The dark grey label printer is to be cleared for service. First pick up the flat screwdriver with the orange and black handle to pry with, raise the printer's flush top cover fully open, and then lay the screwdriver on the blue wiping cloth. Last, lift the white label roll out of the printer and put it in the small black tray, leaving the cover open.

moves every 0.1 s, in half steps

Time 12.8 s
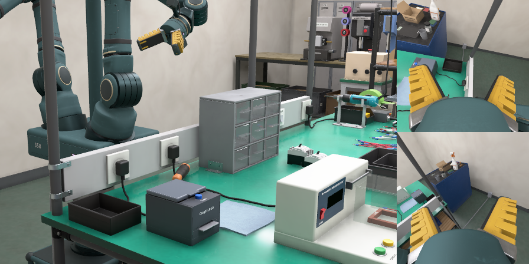C513 R331522649515532407401504485087e350482772 L473524611447551433420496560087e435472693

L500500500500500500460
L501504502499504498460
L502512503498512497460
L505524504495522493500
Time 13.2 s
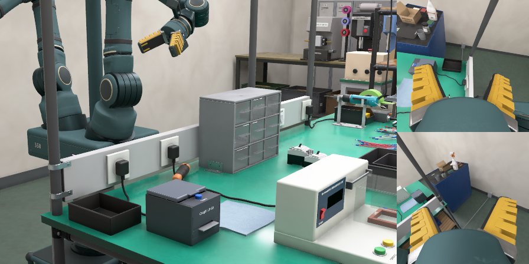C513 R331522649515532407401504485087e350482772 L473526611444551435423498564071e437472692

L506532505494530492465
L506538505493536490500
L507538507492538489500
L507538507494538487500
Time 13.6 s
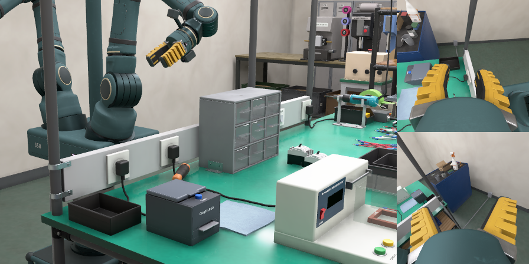C513 R331522649515532407401504485087e350482772 L474534613433553448442507581047e446472687

L506540508494538487500
L507538507493538490500
L506538508493538490500
L507540507494538487500
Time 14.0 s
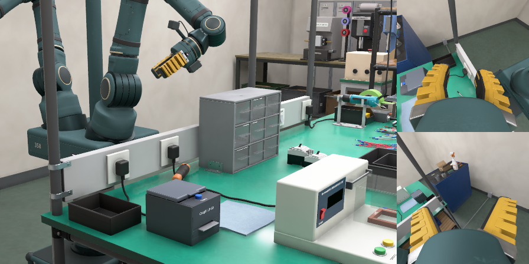C513 R331522649515532407401504485087e350482772 L476542614425556464467515593047e454472679

L507540507494538487500
L507538507493536490500
L507538507493536490500
L507540510494538487500
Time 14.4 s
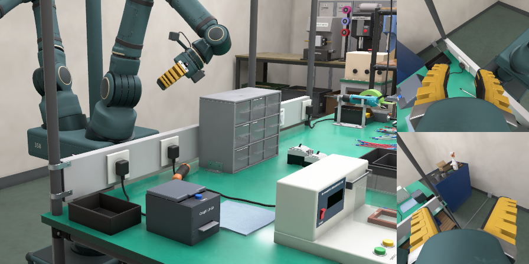C513 R331522649515532407401504485087e350482772 L477550616423561482493521598047e460474672

L507540510494538487500
L507538507492538489500
L507538507492538489500
L507538507492538489500
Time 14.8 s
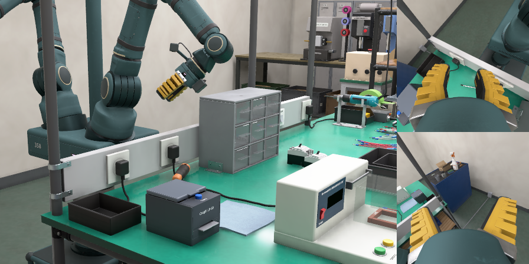C513 R331522649515532407401504485087e350482772 L479558618425567499521526594047e464476665

L507538507495536489500
L507540507495536489500
L507540507494538487500
L507540507492538489500
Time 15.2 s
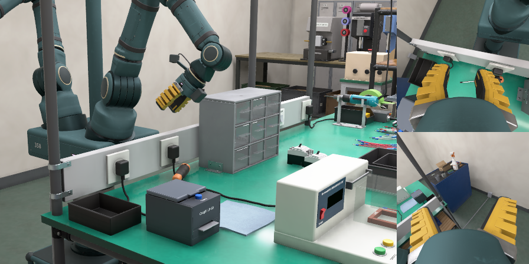C513 R331522649515532407401504485087e350482772 L480566619433573515548527584047e466478660

L509538509492538489500
L509538509492538489500
L507538507494538487500
L507538507494536487500
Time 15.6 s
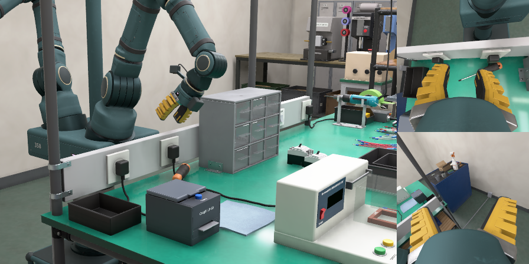C513 R331522649515532407401504485087e350482772 L482574621444578527570527566047e468479656

L507540507492538489500
L507538507492538489500
L507538507492538489500
L507538507494536487500
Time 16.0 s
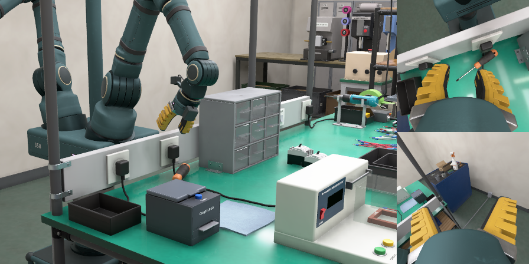C513 R331522649515532407401504485087e350482772 L483582622459584535587524544047e468480653

L507538507494536487500
L507538507492538489500
L507538507492538489500
L509540509492538489500
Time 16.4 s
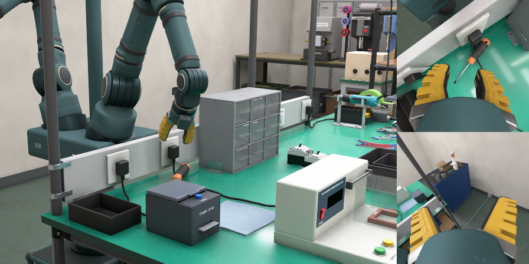C513 R331522649515532407401504485087e350482772 L485590624476589540597518518047e469481650

L507538507492538489500
L507538507494538487500
L507538507494538487500
L509538506492536489500
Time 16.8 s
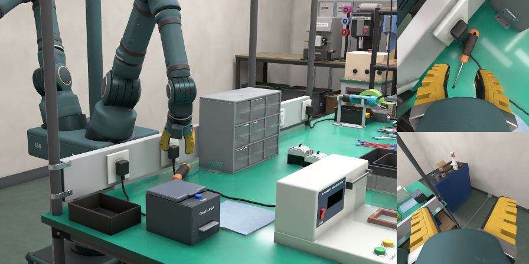C513 R331522649515532407401504485087e350482772 L487598625494592539599510491047e469482648

L509536506493534490500
L506530505494528492500
L503520505495522493500
L502512503497514495500
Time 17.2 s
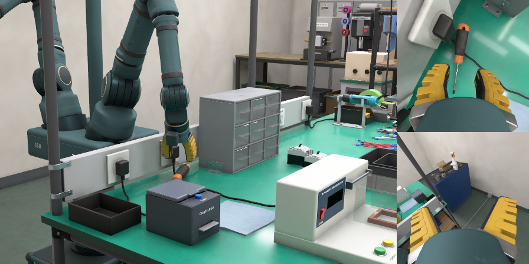C513 R331522649515532407401504485087e350482772 L488603626506593535596504472047e469483645

hold
hold
L500502500
L496516508500498500500
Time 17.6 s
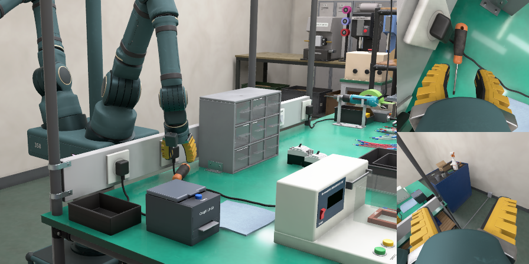C513 R331522649515532407401504485087e350482772 L488604626508593535596503471047e469483645

L491532519
L490552527
L490560531500498500500
L494556526e520532456
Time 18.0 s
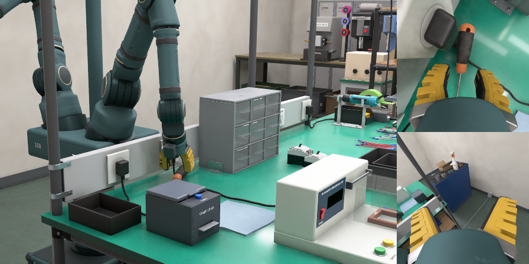C513 R331522649515532407401504485087e350482772 L486615632507593535596503472047e471487638

L498548521e519530464
L500536514
L501526512
L500514507
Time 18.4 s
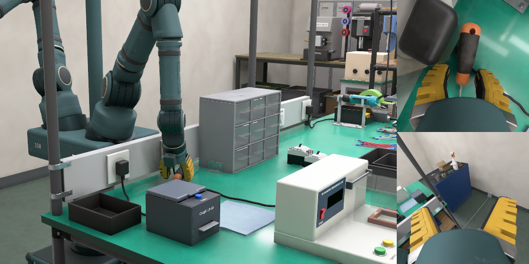C513 R331522649515532407401504485087e350482772 L486622635507593535596503472047e474493632

hold
hold
L500500497500500500460
L500500497500500500460
L500500500500500500460
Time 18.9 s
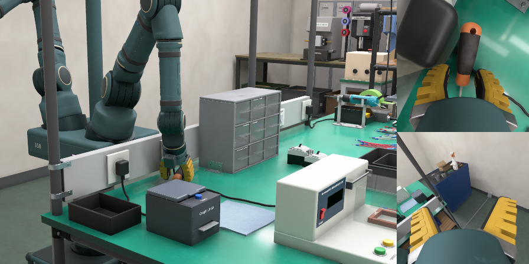C513 R331522649515532407401504485087e350482772 L486622635507593535596503472041e474493631

L500498500500500500460
L500500500500500500476
L501502502
hold
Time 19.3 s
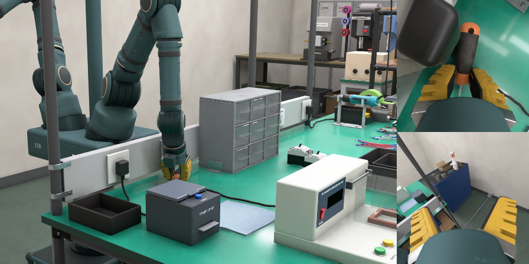C513 R331522649515532407401504485087e350482772 L486622635507593535596503472022e474493631

hold
hold
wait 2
L514488488
L527474473
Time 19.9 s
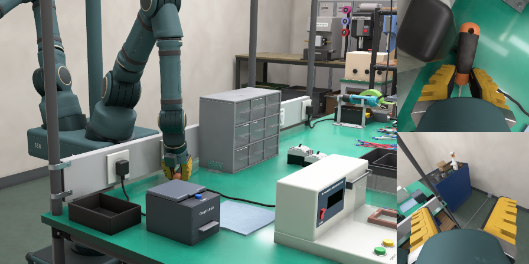C513 R331522649515532407401504485087e350482772 L487620633507593535596503472022e474493632

L542458455
L549448448
L550430442500502500500
L549418441500506500500
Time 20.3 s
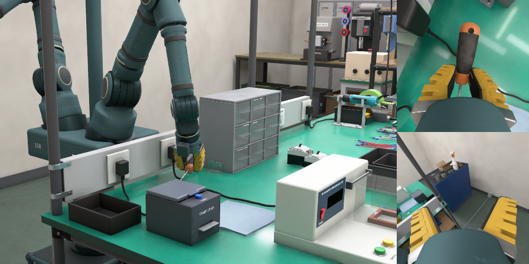C513 R331522649515532407401504485087e350482772 L497608622507593535596504471022e473488638

L548428434500516500500
L554446417500526500500
L556466406500534500500
L555476405498538501500
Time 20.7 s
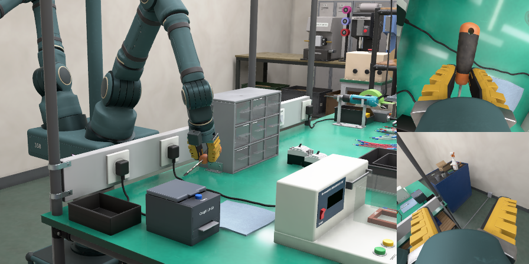C513 R331522649515532407401504485087e350482772 L508598606513593533589504454022e473488638

L555480405498540501500
L556480403497542500500
L556480403499540498500
L556480403498540501500
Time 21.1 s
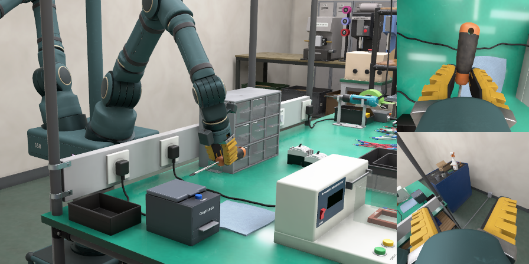C513 R331522649515532407401504485087e350482772 L520593586521594528572504431022e475494631

L556480403498540501500
L556480403497542500500
L555480402497542500500
L555484405497540500500
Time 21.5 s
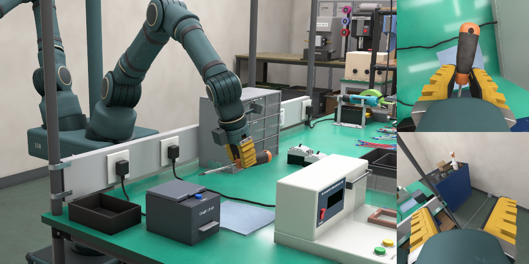C513 R331522649515532407401504485087e350482772 L531589566527594520549504413022e479503622

L550498415500534500500
L540516435500528500500
L523534459497518500500
L512540482e516528488
